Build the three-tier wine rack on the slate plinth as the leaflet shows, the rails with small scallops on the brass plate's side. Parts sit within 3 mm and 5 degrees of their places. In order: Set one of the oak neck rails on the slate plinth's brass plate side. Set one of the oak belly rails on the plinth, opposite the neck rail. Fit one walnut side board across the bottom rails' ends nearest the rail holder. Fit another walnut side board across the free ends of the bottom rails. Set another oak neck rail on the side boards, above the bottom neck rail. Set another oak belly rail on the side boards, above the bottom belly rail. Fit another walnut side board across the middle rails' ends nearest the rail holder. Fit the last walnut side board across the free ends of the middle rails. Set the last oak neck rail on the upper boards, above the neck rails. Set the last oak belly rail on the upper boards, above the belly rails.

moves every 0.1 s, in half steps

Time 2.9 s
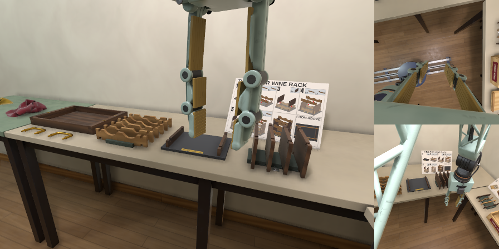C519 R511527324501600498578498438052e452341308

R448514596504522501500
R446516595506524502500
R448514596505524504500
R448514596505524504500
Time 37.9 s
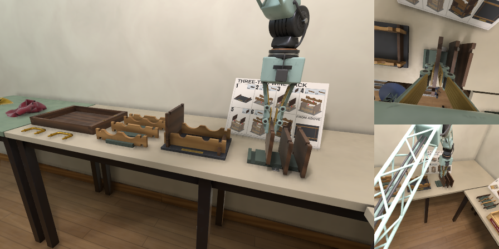C519 R577563420500600500594500467011e495412366

R452438529
R434444539
R425456548
R421462550499498502500
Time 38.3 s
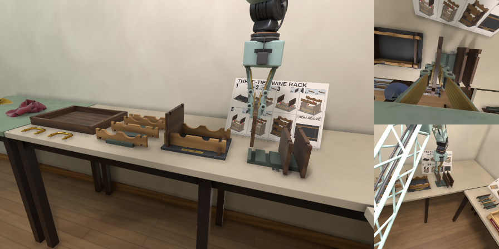C519 R562550429501600500594499467011e484400369

R419468551
R419474551
R426484546
R435494541
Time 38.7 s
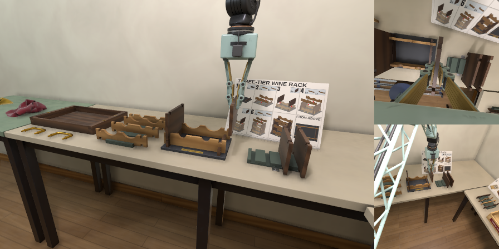C519 R545545440501600500595499468011e473392375

R451512530
R470526519
R487528507
R496522502
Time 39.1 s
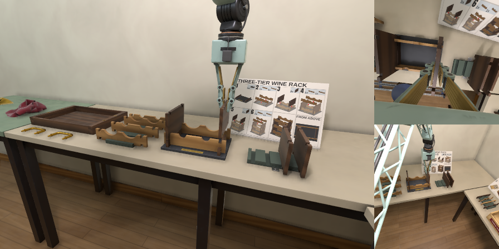C519 R539550443500600499595500468011e470393379

hold
R501502498
hold
hold
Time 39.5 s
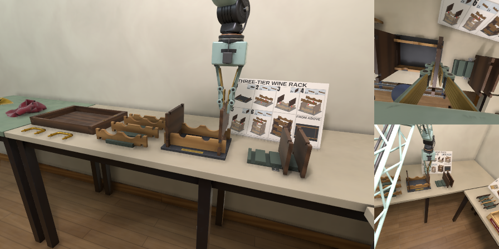C519 R539551443500600500595500468011e471394379

hold
hold
R499504502
R499512502
R499516502
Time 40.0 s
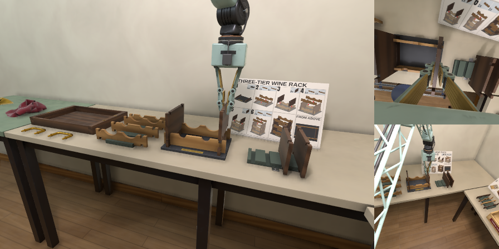C519 R539553444500600500595500468011e471395380

R500516500
R500516500
R500518500
R500518500
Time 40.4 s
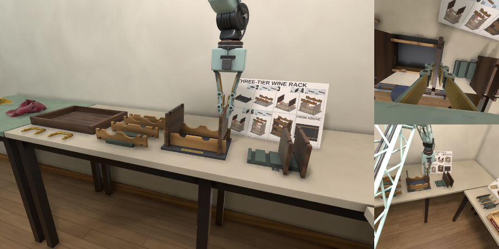C519 R539557444500600500595500468011e472397381

R500518500
R500516500
R498514499
R498506499
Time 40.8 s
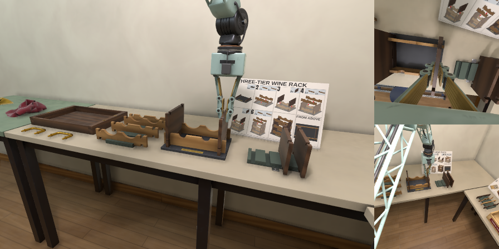C519 R539560443500600500595500468011e473399382

R500502500
hold
hold
R500502500502500501521
hold
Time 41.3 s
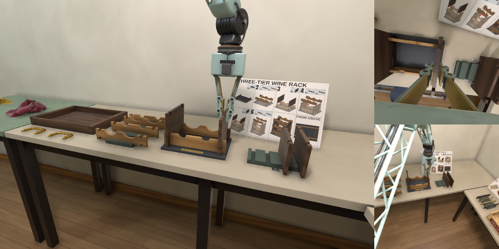C519 R539560443500600500595500468011e473399382

hold
hold
hold
hold
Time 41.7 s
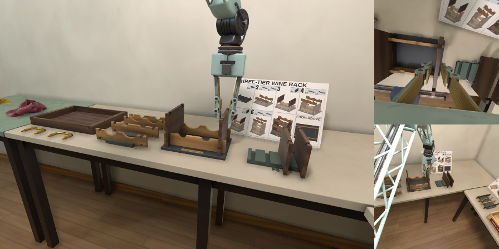C519 R539560443500600500595500468032e474399381

hold
hold
R500478500
R500454500500502500500
R497430500500508500500
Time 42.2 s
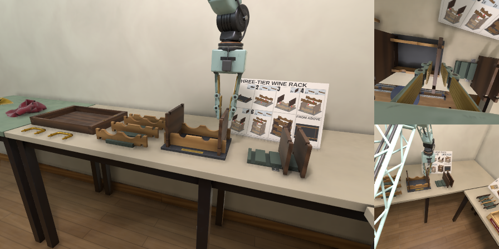C519 R539555443500600501595500467032e472396380

R492418504500516500500
R475410509499522502500
R457412512497528500500
R438430520497532500500
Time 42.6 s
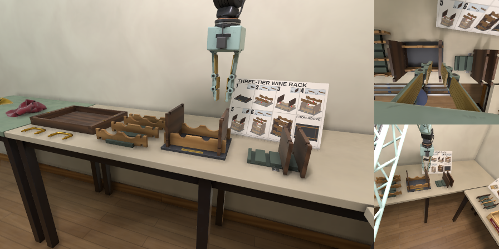C519 R535539445500600501589500455032e464384377

R419450526499532502500
R408474530499534502500
R404492532498534503500
R405504530498534503500
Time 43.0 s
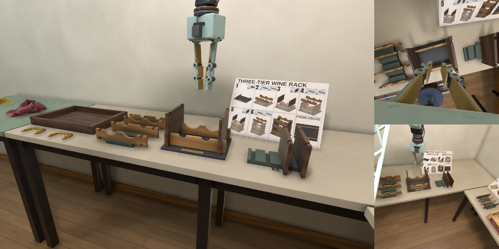C519 R514529451501600500573499431032e452375379

R408514530500536503500
R411520529500536503500
R413524526500534503500
R416528526500534503500
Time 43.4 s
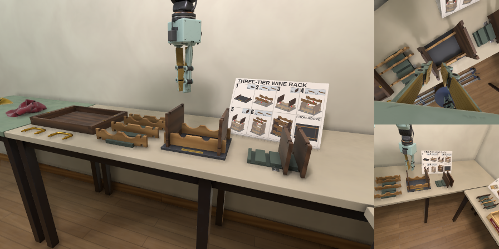C519 R495533458501600500551499414032e441373384

R416528526500534503500
R415532527500534503500
R418536527500536503500
R419538526500536503500
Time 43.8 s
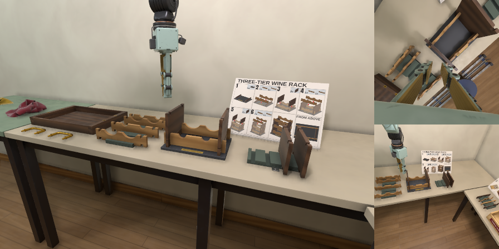C519 R476540463501600499526499403032e433374391

R418540527502534501500
R415544527502534501500
R415548527502534501500
R416552526500534503500
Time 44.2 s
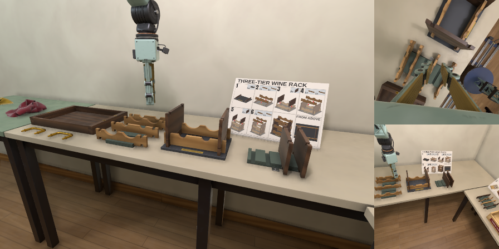C519 R458550470501600499499499400032e424377399

R417554524502532504500
R426556523503530502500
R436558521502526501500
R451556517502520501500
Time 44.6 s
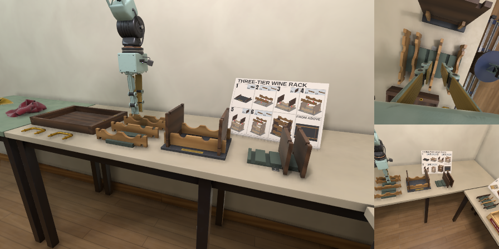C519 R441563475501600499476500403032e416384408

R467550510502516501500
R483538505503510502500
R494528501
R500516500502500501500
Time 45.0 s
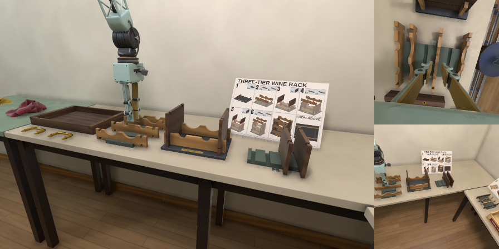C519 R436572476500600500468500405032e415390413

hold
hold
hold
R500520500
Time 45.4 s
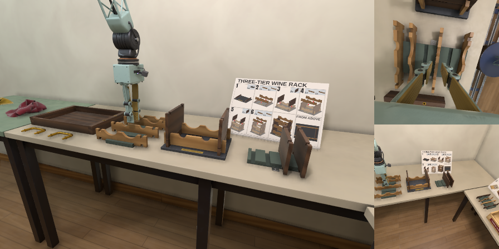C519 R436572476500600500468500405032e415390413

R500540500
R500552500
R500548500
R500534500
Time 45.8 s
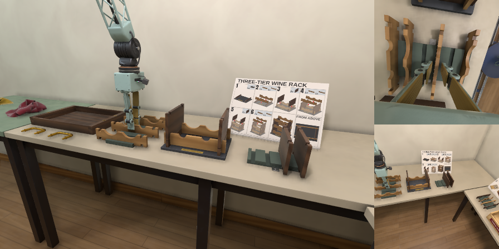C519 R436582476500600500468500405032e416397417

R500522500
hold
R500500500
hold
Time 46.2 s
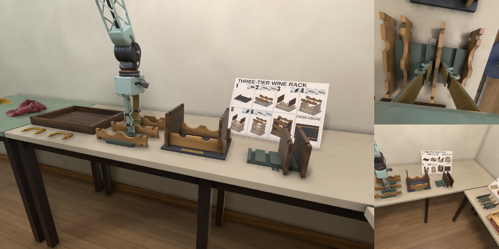C519 R436585476500600500468500405032e417399418

R500500500500502500468
hold
R500500500500500500500
hold
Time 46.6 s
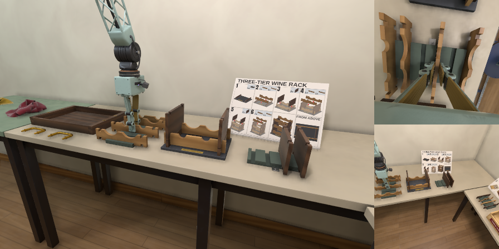C519 R436585476500600500467500405011e417399418

hold
hold
hold
hold
R500480500
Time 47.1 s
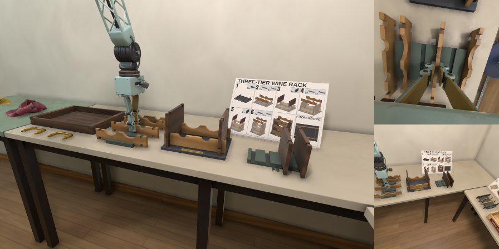C519 R436585476500600500467500405011e417399418

R500458500
R501434498
R505420497
R513404493
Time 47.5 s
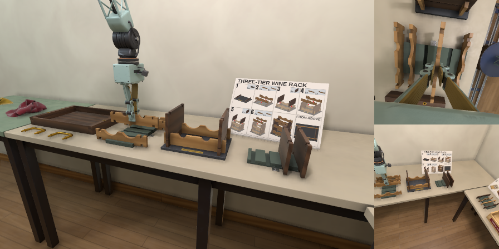C519 R437569476500600501467501405011e415390412

R523398487
R533402480
R544406473
R555414469
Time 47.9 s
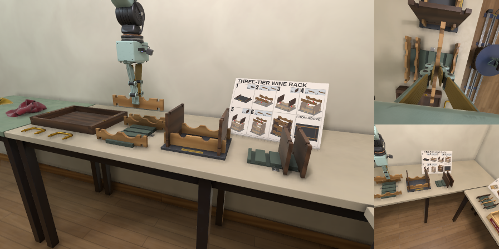C519 R445548471500600501468501405011e416375400

R563420465
R571430461
R577438456
R583450453
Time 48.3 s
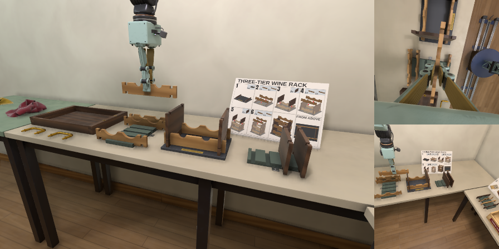C519 R461533462499600501467501405011e422366388

R585458453
R589468451
R591476449
R592486447
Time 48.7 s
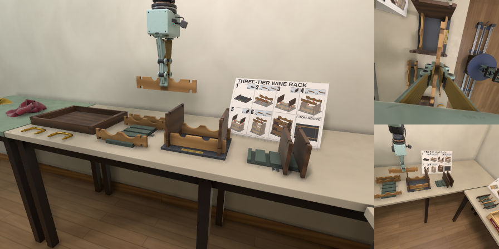C519 R481526451499600501468500405011e432362378

R593494449
R593510449
R588524449
R576542455
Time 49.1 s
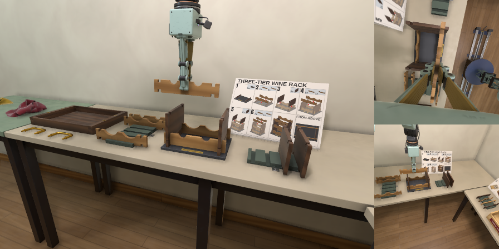C519 R501529440499600501468500405011e444364373

R560556466
R538560481
R516556492
R504542498
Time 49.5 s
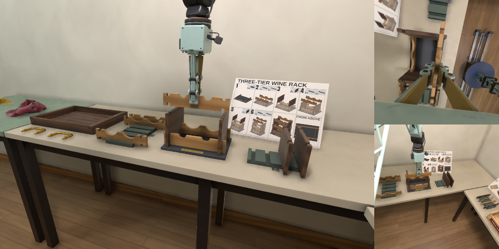C519 R508541436499600500467500405011e453372374

R500526500
R497512500
hold
hold
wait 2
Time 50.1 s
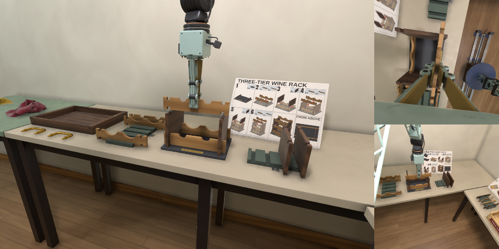C519 R508544436500600500467500405011e453373375

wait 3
R500506500
R498512499
R498516499
R500516500
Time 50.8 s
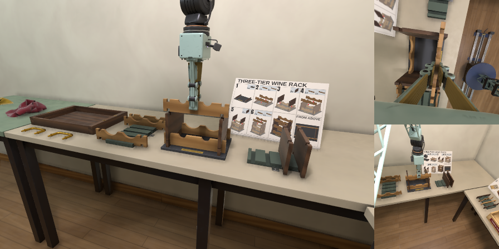C519 R507546435500600500467500405011e454375376

R500518500
R500518500
R500518500
R500518500
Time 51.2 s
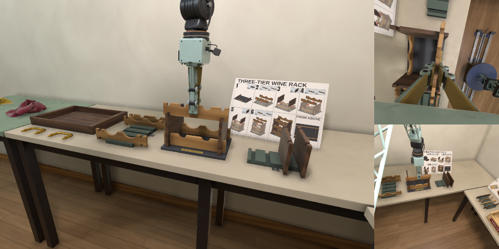C519 R507550435500600500467500405011e455377378

R500516500
R500514500
hold
hold
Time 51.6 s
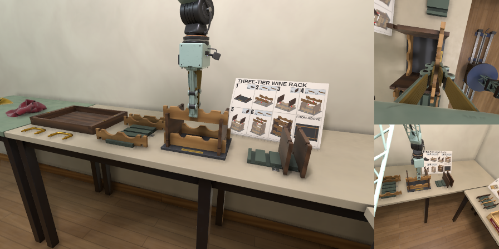C519 R507553435500600500468500405011e456378379

hold
hold
R500502500500500500521
hold
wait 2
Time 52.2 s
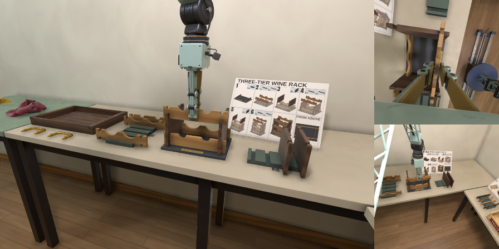C519 R507553435500600500468500405028e456379379

hold
hold
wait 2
R500478500
R499452502
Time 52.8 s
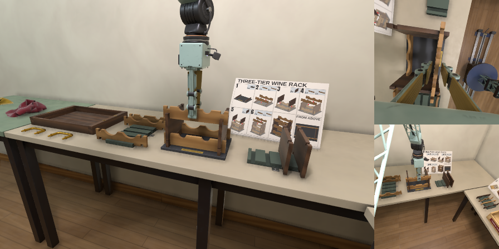C519 R507552435500600500468500405032e456378378

R498426503
R494416508
R482410519
R466414534
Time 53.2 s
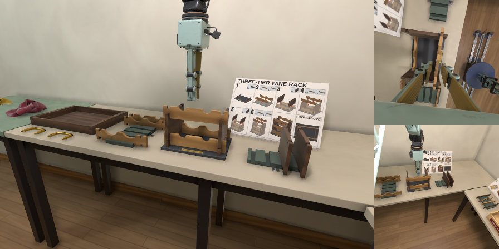C519 R506534437500600501468501405032e449368373

R448438553
R437464568
R428494576
R425514576
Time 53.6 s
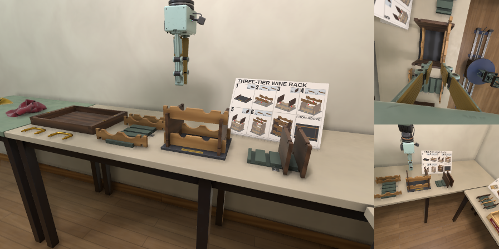C519 R492524451501600500468500405032e438365377

R426530575
R431536573
R433542572
R433548569
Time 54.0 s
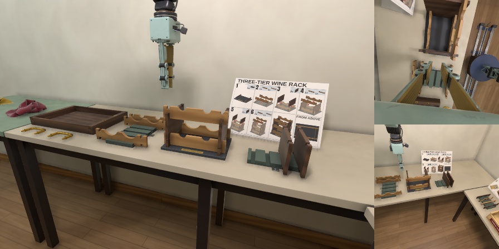C519 R477532467501600499467499405032e431372389

R434552568
R435554566
R437558565
R439562564
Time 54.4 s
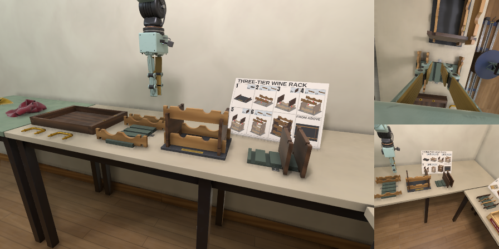C519 R464542480500600499468499405032e425382402

R441566563
R443568560
R448570553
R456570547
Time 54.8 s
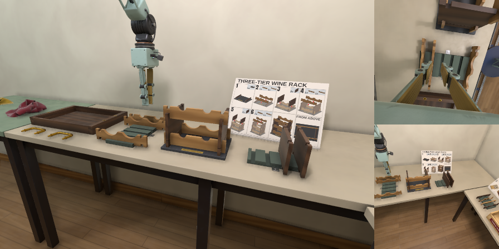C519 R450558495500600498468498405032e419394414

R466566537
R477558523
R489544511
R498532503
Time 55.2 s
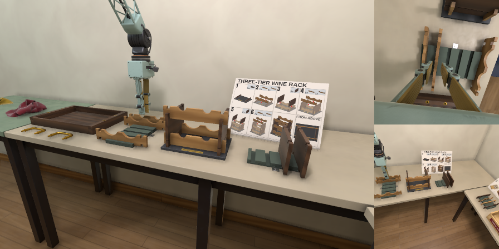C519 R444570501500600499468499405032e417404421

R500516500
hold
hold
hold
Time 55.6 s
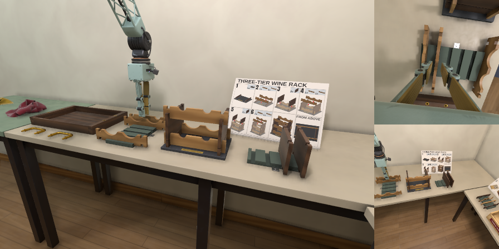C519 R444572501500600500468500405032e417405421

R500520500
R500540500
R502554501
R500548500
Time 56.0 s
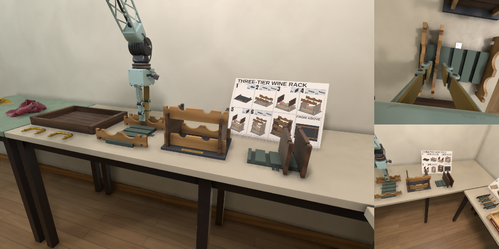C519 R444580501500600500468500405032e418410424

R500534500
R500520500
hold
hold
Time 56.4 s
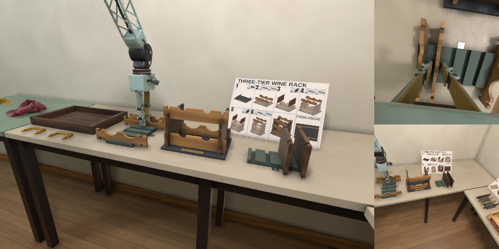C519 R444585501500600500468500405032e419413425

R500500500
R500500500500500500468
hold
hold
hold
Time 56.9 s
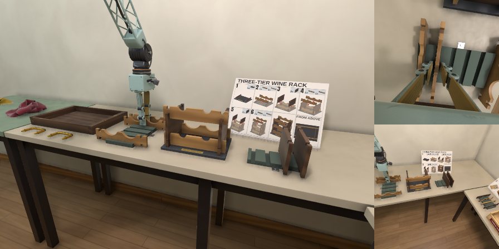C519 R444585501500600500468500405028e419413425

hold
hold
hold
hold
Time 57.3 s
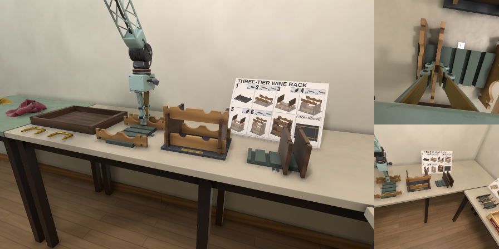C519 R444585501500600500468500405011e419413425

R500482500
R500460500
R501434498
R505420497
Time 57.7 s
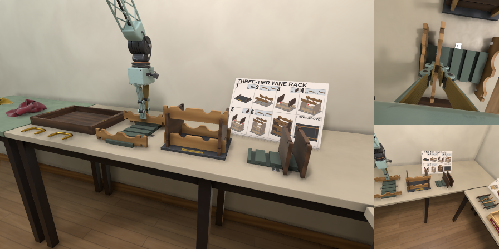C519 R445575501500600501468501405011e418407422

R514406495
R525398491
R535400487
R545406482
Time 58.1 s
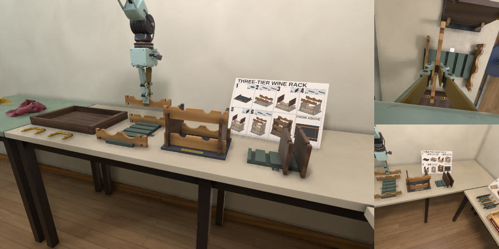C519 R451553498500600501468501405011e419394414

R554414476
R565420472
R575428470
R580438466
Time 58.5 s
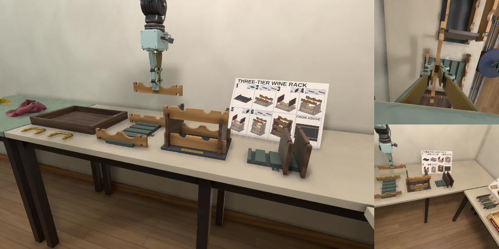C519 R463537493500600501468501405011e425384404

R584448464
R588458462
R594466461
R595474460
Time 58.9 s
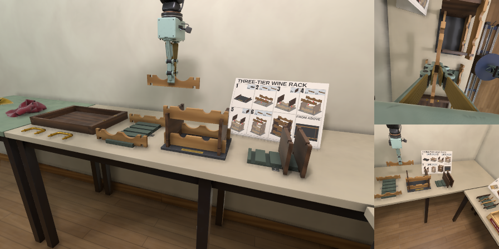C519 R485527483499600500468500405011e434381397

R596488458
R597496457
R599510458
R594524461
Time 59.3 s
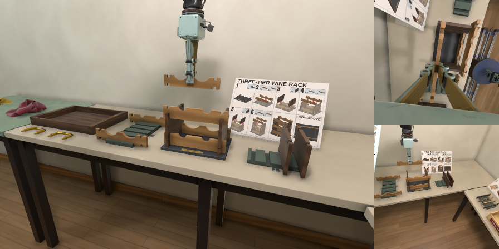C519 R507527474499600500468500405011e446383391

R579542468
R561556474
R538558484
R516556492
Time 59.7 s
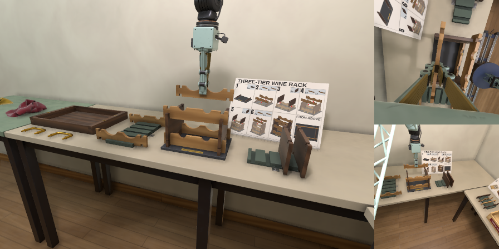C519 R518537469498600500468499405011e456391391

R504542498
R500526500
R497510500
hold
